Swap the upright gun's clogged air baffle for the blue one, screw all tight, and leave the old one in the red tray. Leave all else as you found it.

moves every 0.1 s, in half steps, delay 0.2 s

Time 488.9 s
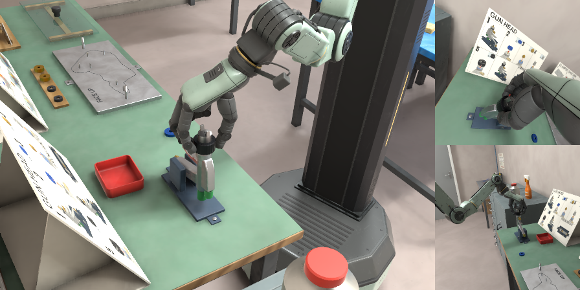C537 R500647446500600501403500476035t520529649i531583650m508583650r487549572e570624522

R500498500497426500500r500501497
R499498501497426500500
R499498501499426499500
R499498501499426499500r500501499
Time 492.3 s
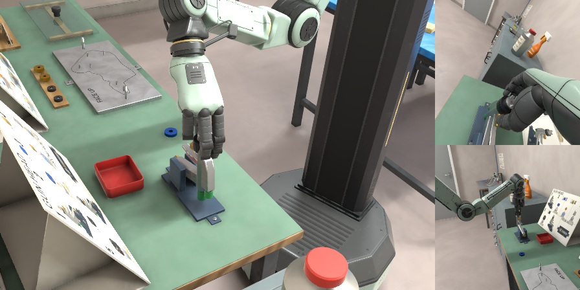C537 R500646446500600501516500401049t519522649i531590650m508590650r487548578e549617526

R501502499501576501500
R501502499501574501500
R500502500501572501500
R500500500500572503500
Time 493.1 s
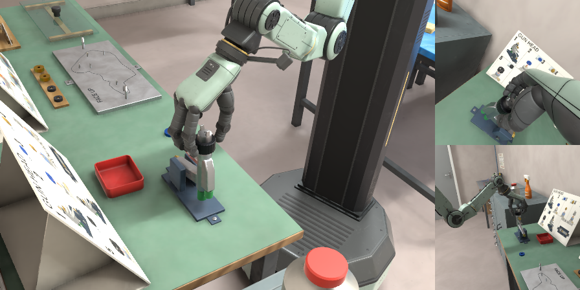C537 R500646446501600499415500447049t520522649i531590650m508590650r487548579e568627530

R501502499504576499500
R500500497504580502500
R500500497504582502500
R501500499503578500500
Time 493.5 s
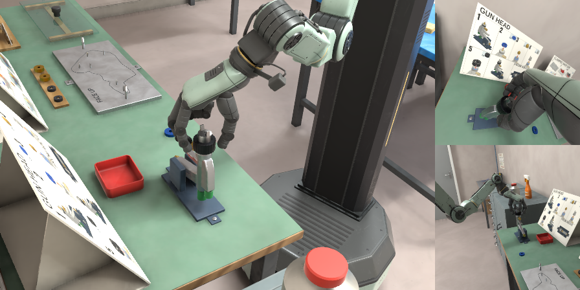C537 R500647446501600499400501503049t520522649i531590650m508590650r487548579e570623521

R500500500503568500500
R500498500503550500500
R500498500503524497500
hold
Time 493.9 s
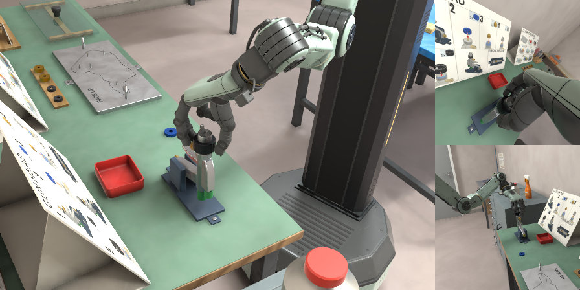C537 R500647446499600499417500555049t520522649i531590650m508590650r487548579e566614508

R501500501
hold
Rt500503500i500495500m500496500
Rt500505500i500494500m500495500
R500500500500498500500i500493500m500495500
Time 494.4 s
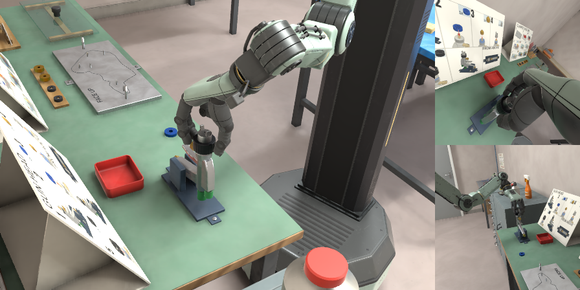C537 R500646446500600500420500560049t520522649i531590650m508590650r487548579e565611505

Rt500504500i500493500m500495500
Rt500499500i499498499m500499499
Rt500506499i499495499m500497499
R501500499500488500500t501514497i499492498m500494498r500500497
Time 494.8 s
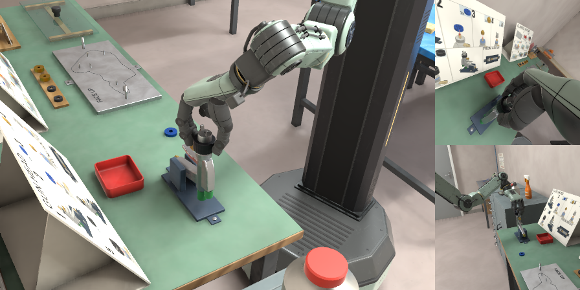C537 R500646446500600500420500560039t520526649i532584651m508585650r487548579e565611505

R503500500500466500500t501520495i499489497m500491497r500500496
R503500500499444501500t501518496
R500498500499428501500t501518496i498488497m500491497r500500497
R500498500500420500500r500500497
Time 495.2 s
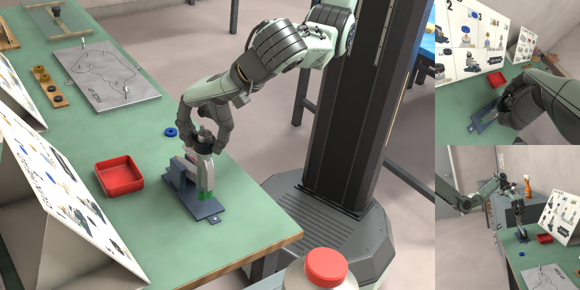C537 R500647446501600500413500549036t520528648i531583650m508584650r487548577e566614508

R500498500500418500500r500500497
R501498501499420501500r500501497
R501498501497424500500
R500498500499424499500r500501497
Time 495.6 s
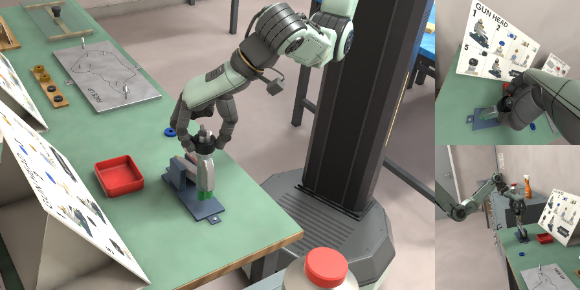C537 R500647446500600501400500493036t520528648i531583650m508584649r487548573e570623520

R500498500499424499500
R500498500497426500500
R500498500497426500500r500501498
R499498501499426499500
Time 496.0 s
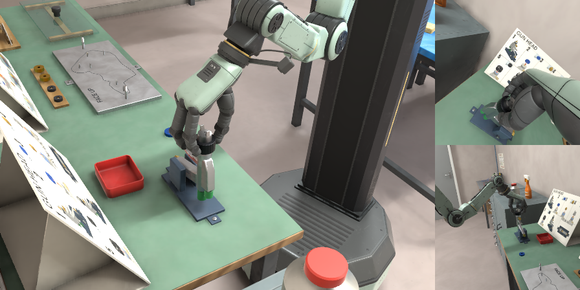C537 R500647446500600501421501439036t519528648i531583650m508584649r487550569e568626529

R499498501499426499500
R500498500499426499500
R500498500499424499500
R500498500500422500500
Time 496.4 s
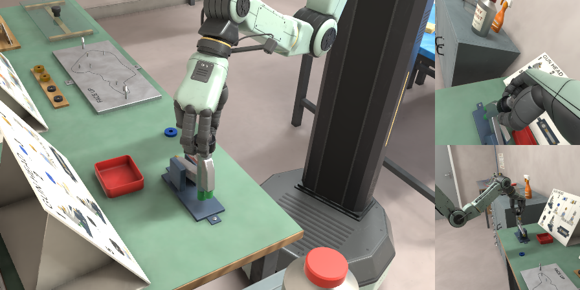C537 R500647446500600500467500406036t519528648i531583650m508583649r487551567e561625531

R500498500500420500500
R499498499500418497500
R499498499500418497500
R500498500500422500500
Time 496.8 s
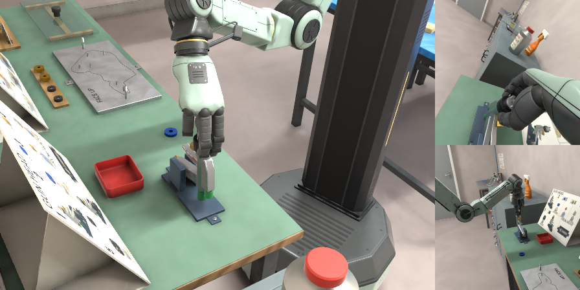C537 R500646446499600500527500404036t519528648i531582650m508583649r487551567e550617526

R500498500500426500500
R500498500501436499500
R500498500501448499500
R500498500500468500500
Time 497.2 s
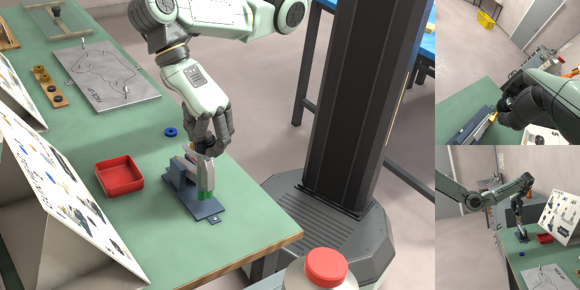C537 R500646446500600499577500436036t520528648i531582650m508583649r487551567e538603516

hold
hold
Rt502516497i499491498m500493498r500501500
Rt501507499i499496499m500497499
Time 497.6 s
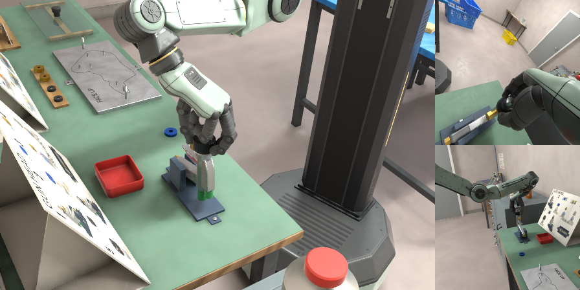C537 R500646446500600499591500458036t520528648i531583650m508583649r487551567e534596511

Rt500499500i499500500m500501500r500499500
R500498500500504500500i500501500r500499500
R500500500500520500500m500501500
R500500500500538500500t500499500i500501500m500501500
R500500500500556500500t500498500i500502500m500502500
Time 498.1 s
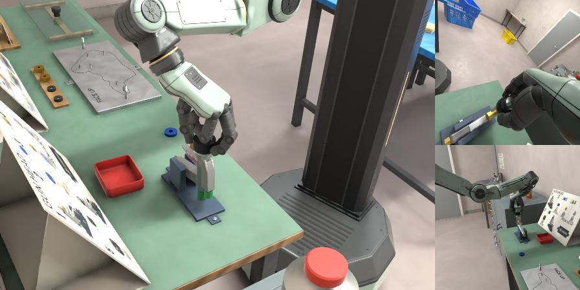C537 R500646446500600500590500457040t520526649i531584650m508585650r487550567e534596511

R501500501500570500500t500496500i500504500m500504500
R501502501500578500500
R501502501500580500500t500499500i500503500r500499505
R501500501500582500500m500501500r500498507
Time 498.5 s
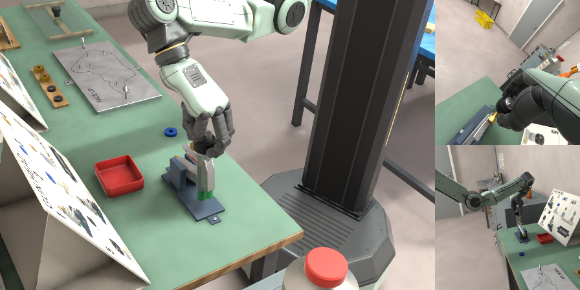C537 R500646446500600500566500424044t519524649i531587650m508587650r487550567e540607519

R500500500499582501500m500501500r500498508
R500502500499580501500r500499507
R501502499500578500500
R501502499501574501500r500500503
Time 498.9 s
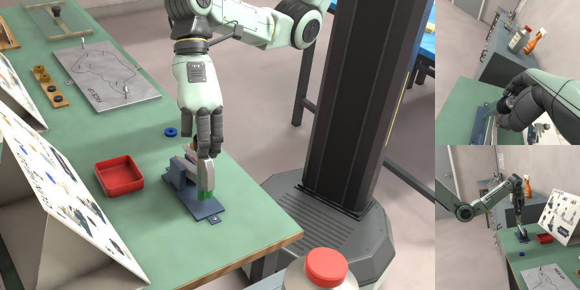C537 R500646446500600500508500400048t519522648i531589650m508589650r487548574e553620528

R500502500501574501500
R501500501501574501500
R501500499501572501500
R501502499501572501500
